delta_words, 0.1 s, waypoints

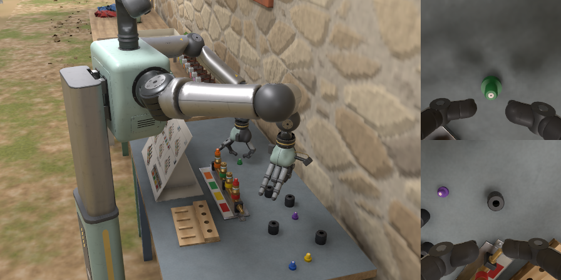R 235 809 1273, -1 100 -1, -58 -1 -81, 20, tips 0 -20 129, 23 100 131, 0 18 130, -23 101 131. L 128 969 1751, -2 100 2, 91 3 -40, 24, tips 0 22 129, 23 -102 129, 0 -20 130, -23 -102 129. Base. Camera 1006, 0 45 89, 100 0 0

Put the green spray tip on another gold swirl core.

R left 2 away 2 open 1t500500500i500503498m500500500r500502498 L away 2 close 1t500500499i500500500m500500500r500500500 B499500500
